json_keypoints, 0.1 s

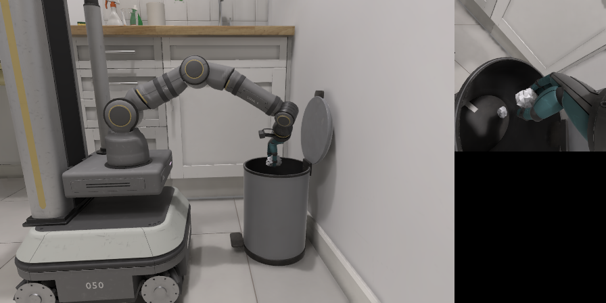R 558 65 361, 0 0 -100, 0 100 0, 30, tips 12 18 105, 18 60 106, 3 60 106. Camera 328 -873 638, 6 97 -24, 100 -7 -1
{"arm": {"points": [558.3, 64.8, 481.4, 557.8, 40.2, 361.3, 557.8, 89.9, 361.4], "thumb": [12.1, 17.8, 105.3], "index": [17.9, 60.4, 106.2], "middle": [3.4, 59.7, 106.3]}}

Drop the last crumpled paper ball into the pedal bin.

{"arm": {"points": [559.2, 65.1, 477.1, 559.2, 17.8, 357.0, 559.4, 112.8, 357.1], "thumb": [13.1, -8.2, 104.2], "index": [17.9, 86.4, 105.2], "middle": [3.4, 85.7, 105.3]}}
